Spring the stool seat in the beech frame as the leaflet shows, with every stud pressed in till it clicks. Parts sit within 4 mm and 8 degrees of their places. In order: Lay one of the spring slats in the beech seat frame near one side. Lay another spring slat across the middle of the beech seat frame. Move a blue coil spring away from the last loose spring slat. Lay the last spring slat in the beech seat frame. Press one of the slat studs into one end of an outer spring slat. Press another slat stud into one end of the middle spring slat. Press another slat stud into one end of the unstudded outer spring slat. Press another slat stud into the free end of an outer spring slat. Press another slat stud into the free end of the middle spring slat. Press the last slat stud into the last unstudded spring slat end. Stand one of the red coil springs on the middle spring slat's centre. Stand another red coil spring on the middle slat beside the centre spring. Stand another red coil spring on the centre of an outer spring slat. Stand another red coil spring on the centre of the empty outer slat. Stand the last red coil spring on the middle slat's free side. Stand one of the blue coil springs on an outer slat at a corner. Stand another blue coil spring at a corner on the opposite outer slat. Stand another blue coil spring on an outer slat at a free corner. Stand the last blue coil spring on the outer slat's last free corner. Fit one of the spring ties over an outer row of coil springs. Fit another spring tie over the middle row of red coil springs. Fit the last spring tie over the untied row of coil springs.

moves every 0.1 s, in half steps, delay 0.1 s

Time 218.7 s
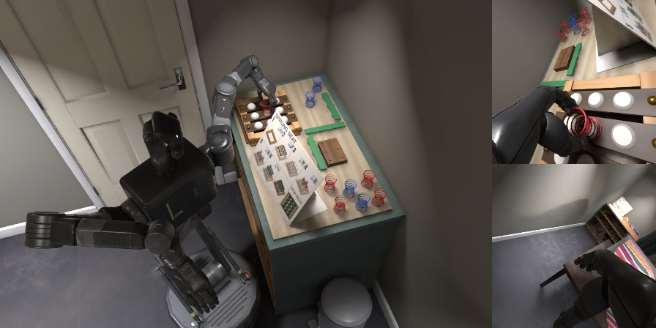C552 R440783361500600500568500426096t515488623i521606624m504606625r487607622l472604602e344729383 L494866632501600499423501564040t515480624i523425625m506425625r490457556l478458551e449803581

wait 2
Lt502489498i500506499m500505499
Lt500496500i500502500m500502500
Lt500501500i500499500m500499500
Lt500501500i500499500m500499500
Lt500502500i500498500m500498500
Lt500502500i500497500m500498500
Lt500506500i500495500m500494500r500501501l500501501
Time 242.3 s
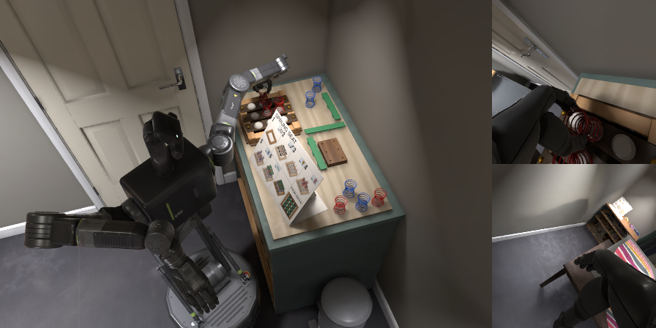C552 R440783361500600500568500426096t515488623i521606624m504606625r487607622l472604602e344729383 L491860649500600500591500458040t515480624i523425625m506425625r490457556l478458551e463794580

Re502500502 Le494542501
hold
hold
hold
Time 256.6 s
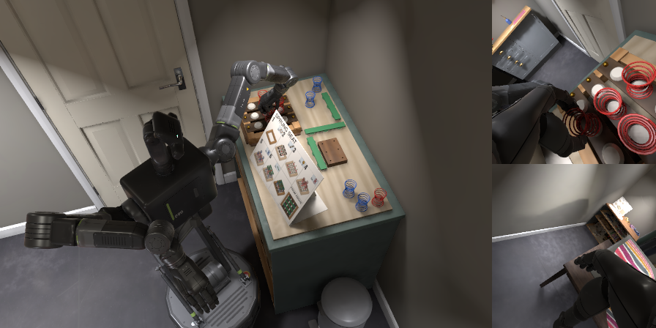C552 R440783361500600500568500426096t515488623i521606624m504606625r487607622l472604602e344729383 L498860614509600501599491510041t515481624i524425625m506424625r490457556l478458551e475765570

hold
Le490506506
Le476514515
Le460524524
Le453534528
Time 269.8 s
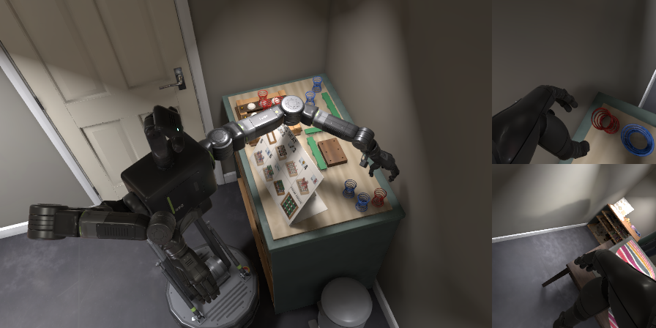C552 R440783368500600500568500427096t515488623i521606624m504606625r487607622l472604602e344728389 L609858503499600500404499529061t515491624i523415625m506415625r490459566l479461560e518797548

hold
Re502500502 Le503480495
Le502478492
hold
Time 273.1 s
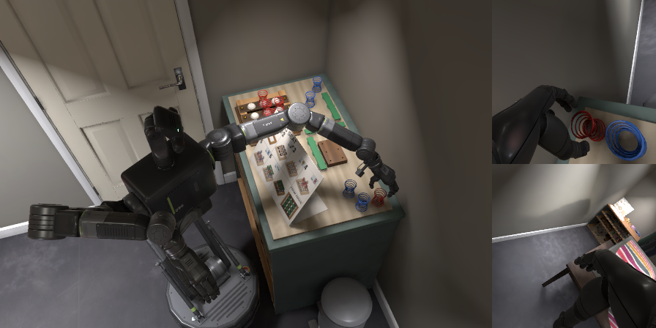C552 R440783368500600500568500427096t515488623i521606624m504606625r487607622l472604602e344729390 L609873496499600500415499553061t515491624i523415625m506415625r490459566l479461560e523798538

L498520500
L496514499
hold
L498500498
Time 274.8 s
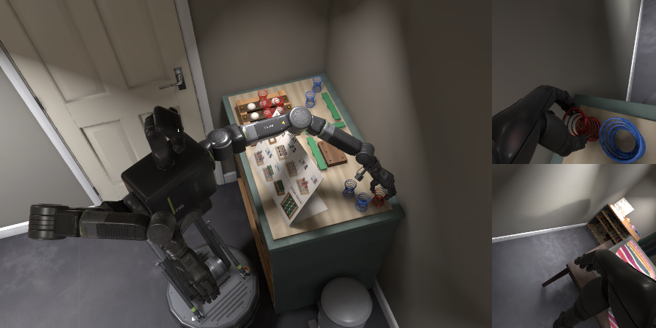C552 R440783368500600500568500427096t515488623i521606624m504606625r487607622l472604602e344729390 L610878495499600500415499553040t515480624i524426625m507425625r490460562l479460556e523800536

L498442518500504500500t501486498i499507499r500500497l500500498
L484428542500508498500t501486497l500500498
L464430568498512498500
L441438587497514497500r500499498l500499498
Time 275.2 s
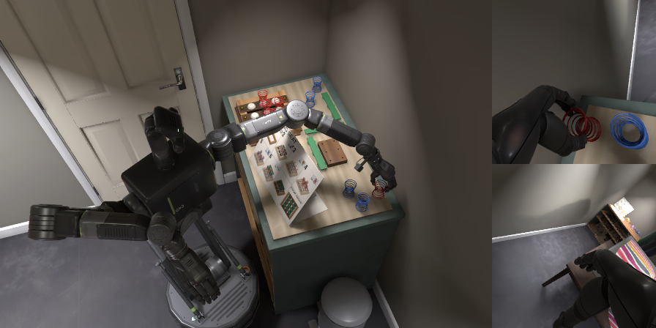C552 R440784368500600500568500427096t515488623i521606624m504606625r487607622l472604602e344729390 L608867501500600500417500556040t515481624i524426626m507425625r490460559l479460553e521797541

L422452597497516497500
L411462601495518495500
L408470598495518495500r499499499l500499499e399536598
L406474597495518495500e396540587
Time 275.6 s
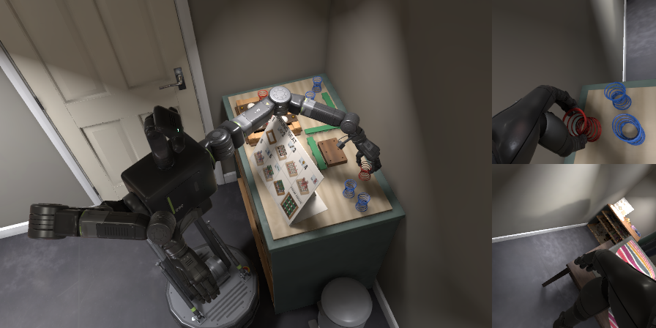C552 R440783368500600500568500427096t515488623i521606624m504606625r487607622l472604602e344729390 L594858520504600497424505565040t515481624i524426626m507425625r490459557l479459552e506798563

L404478595495520497500e397542571
L406478595495520497500r500499499
L406478595493522496500
L407476593495522497500
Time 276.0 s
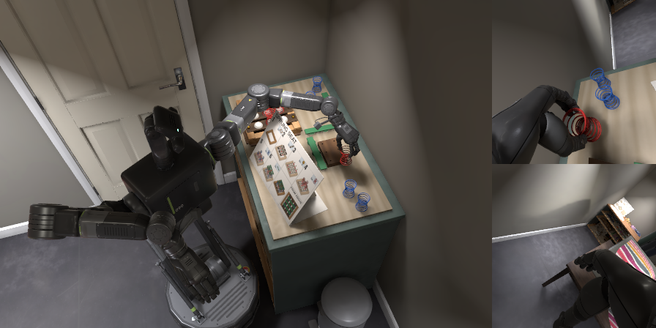C552 R440783368500600500568500427096t515488623i521606624m504606625r487607622l472604602e344729390 L575854539507600493433510574040t515481624i524426626m507425625r490458556l478458551e485806578

L405476591494522499500
L405474591496522499500
L405470591496522499500
L407468591498522500500
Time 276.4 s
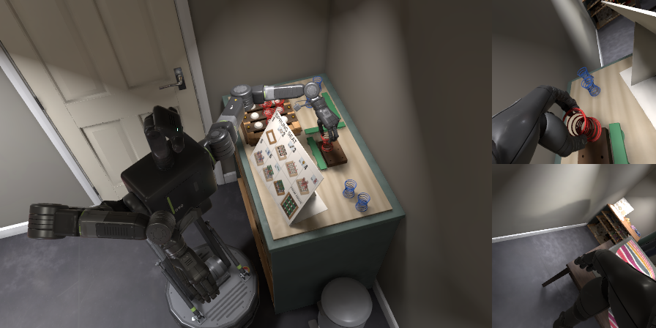C552 R440783368500600500568500427096t515488623i521606624m504606625r487607622l472604602e344729390 L556849558508599489445514582040t515481624i524426626m507425625r490457556l478458551e467811585

L406466589500522502500
L406464587500524502500
L406462587502524502500
L407462585503524503500
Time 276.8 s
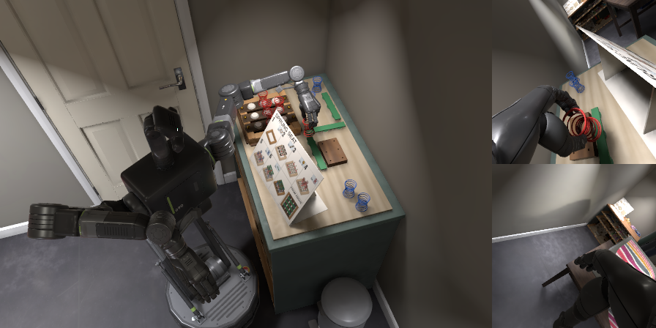C552 R440783368500600500568500427096t515488623i521606624m504606625r487607622l472604602e344729390 L540844574507599487456515589040t515481624i524426626m507425625r490457556l478458551e455811587

L405458585505522505500
L405456585505522505500
L407456581505522503500e472452504
L405456583507522504500e474428504
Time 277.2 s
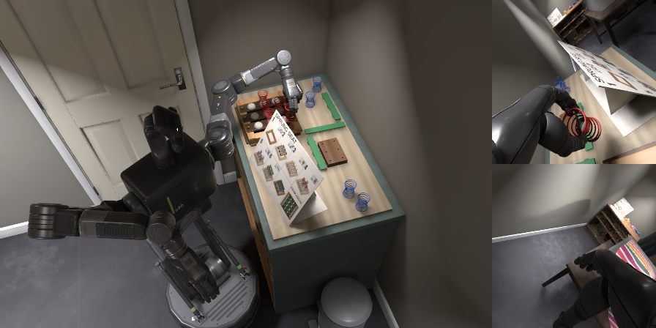C552 R440783368500600500568500427096t515488623i521606624m504606625r487607622l472604602e344729390 L518835593503599489472512595040t515481624i524426626m507425625r490457556l478458551e449806588

L403462582507520504500e475414502
L401470584509520504500e480416497
L403490582510520502500e491432496
L405508581510520502500e501440494
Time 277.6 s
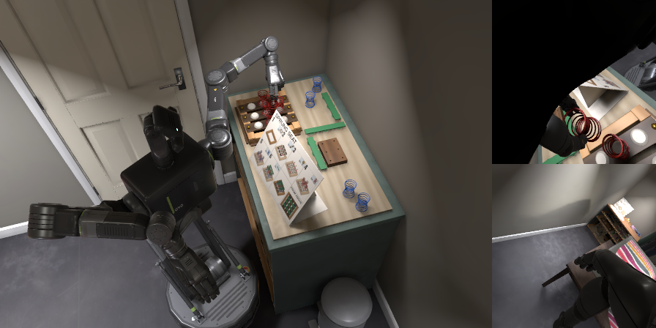C552 R440784368500600500568500427096t515488623i521606624m504606625r487607622l472604602e344729389 L499830610501600494485506599040t515481624i524426626m507425625r490457556l478458551e443792589

L413538574508518502500e511466496
L424570563508516502500t500486498m500507499e514500501
L444592547506516501500e518530502
L462600530506514501500e517546506
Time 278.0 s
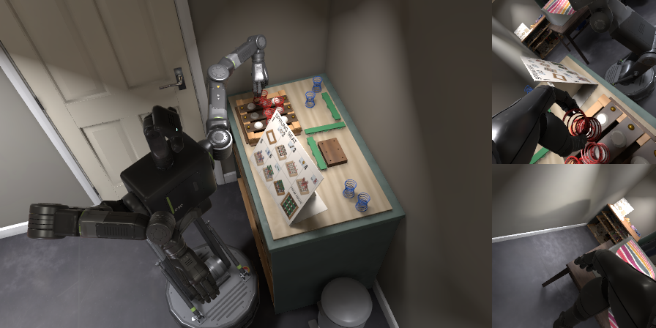C552 R440783368500600500568500427096t515488623i521606624m504606625r487607622l472604602e344729389 L482839625500600498496502600040t515481624i524426626m507425625r490457556l478458551e444785588

L480594514504510501500e514550503
L493580505504506501500
L498554500502504500500
L501524496
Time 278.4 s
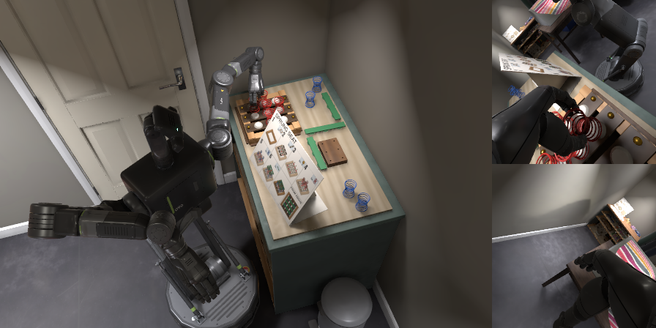C552 R440783368500600500568500427096t515488623i521606624m504606625r487607622l472604602e344729389 L478858629499600500503500600040t515481625i524426626m507425625r490457556l478458551e446794589

hold
hold
L499496496
hold
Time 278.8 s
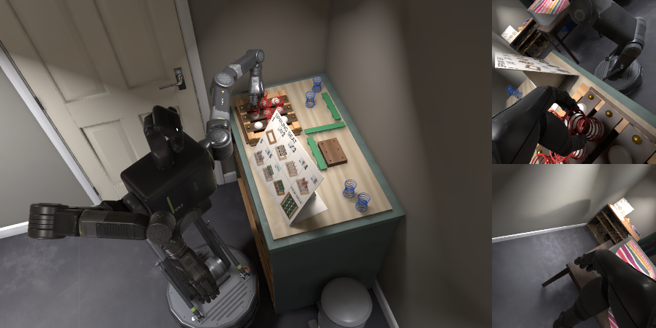C552 R440783368500600500568500427096t515488623i521606624m504606625r487607622l472604602e344729389 L478859629499600500503500600040t515481625i524426626m507425625r490457556l478458551e447796589

L496500491500502498500
L494504488501502496500
L494514490
L497522493
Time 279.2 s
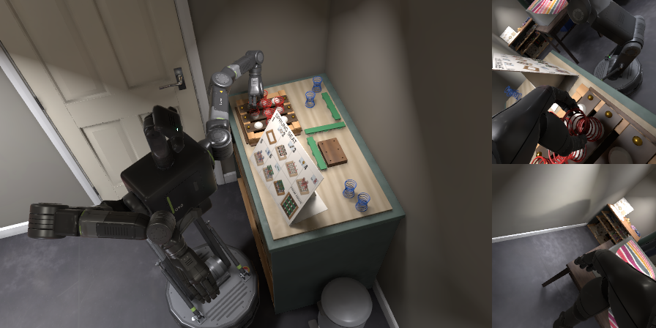C552 R440783368500600500568500427096t515488623i521606624m504606625r487607622l472604602e344729389 L478860628501600501504499600040t515481625i524426626m507425625r490457556l478458551e445796589

L501524494
L503520497
L500514498
L498510498
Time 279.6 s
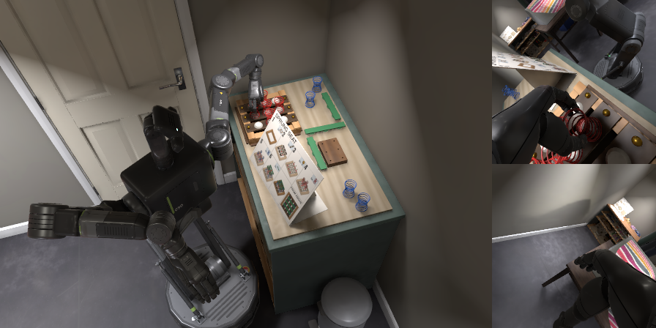C552 R440783368500600500568500427096t515488623i521606624m504606625r487607622l472604602e344729389 L478865628501600500504500600040t515481625i524426626m507425625r490457556l478458551e445799589

hold
hold
hold
hold
hold
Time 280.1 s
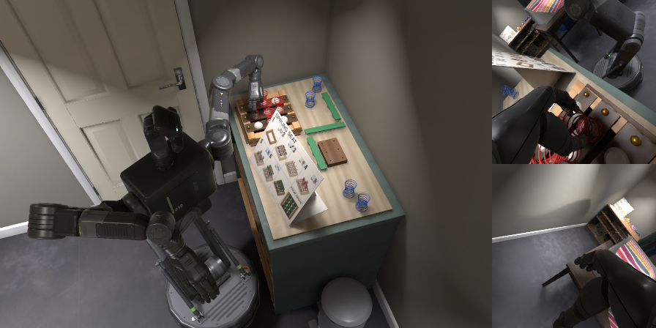C552 R440783368500600500568500427096t515488623i521606624m504606625r487607622l472604602e344729389 L478867628501600500504499600039t515481624i524426626m507425625r490457556l478458551e445800589

hold
Lt500493499i500503499m500504499
Lt499500500i500501500m500501500
Lt500501500i500499500m500499500
Lt500501500i500498500m500498500
Lt500502500i500497500m500497500
Lt500503500i500497500m500497500
Lt500508500i500492500m500492500r500500503l500501503
Lt500508500i500492500r500501504
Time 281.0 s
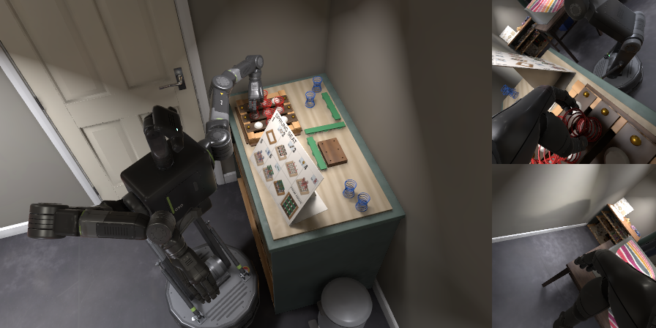C552 R440783368500600500568500427096t515488623i521606624m504606625r487607622l472604602e344729389 L478867628501600500504500600046t514484625i524423625m507422626r490457556l478458551e445800589

Lr500502507l501502506
hold
Lr500500503l500500503
Lt501500500r500500502l500500502
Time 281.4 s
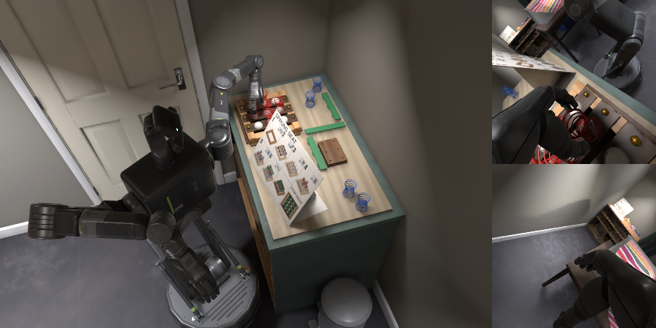C552 R440783368500600500568500427096t515488623i521606624m504606625r487607622l472604602e344729389 L478867628501600500504500600061t514492625i524415625m507415626r490459563l479460557e445800589

Lr500500502
L501494496
L500482498r500500502l500500501
L500462500
L517454489500498500500
L545458467500494502500e498468498
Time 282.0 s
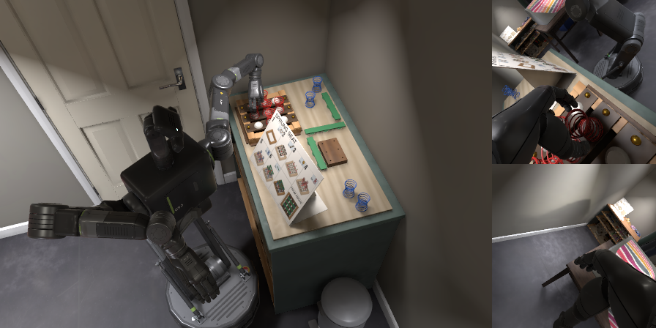C552 R440783368500600500568500427096t515488623i521606624m504606625r487607622l472604602e344729389 L478864628501600500504500600061t515492625i524415625m507415626r490459566l478461559e445799589

L574470439500492502500e498468500
L591480418501490504500
L596488403501488504500
L598490395499486504500e510488500
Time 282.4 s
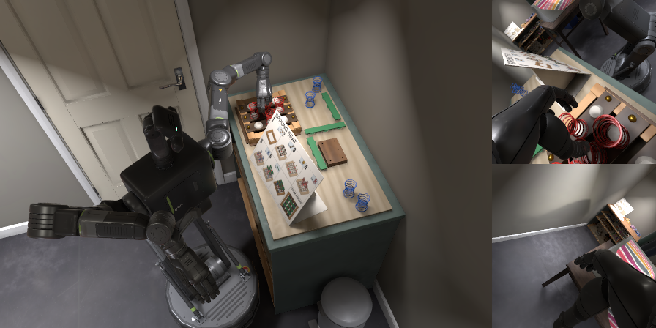C552 R440783368500600500568500427096t515488623i521606624m504606625r487607622l472604602e344728389 L490858619499600501499499600061t515492625i524415625m507415626r490459566l478460559e444792589

L596492395499484504500e520490501
L594494394499484506500e531490499
L594496394499482506500e537494498
L594498394499480506500e544498498
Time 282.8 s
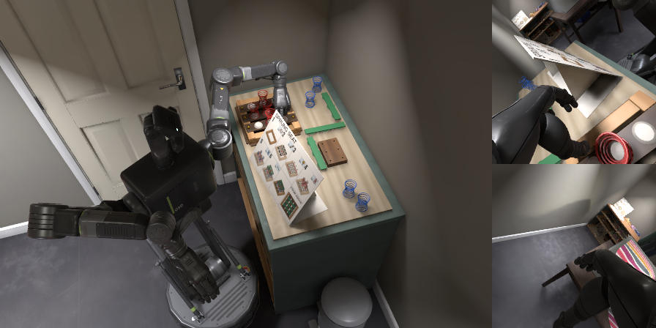C552 R440783368500600500568500427096t515488623i521606624m504606625r487607622l472604602e344729390 L509856599495600500489499599061t515492625i524415625m507415626r490459566l478460559e448790589

L593496392499480506500e552496496
L591496392499480506500e557494493
L589498391497478505500
L589496389497476503500
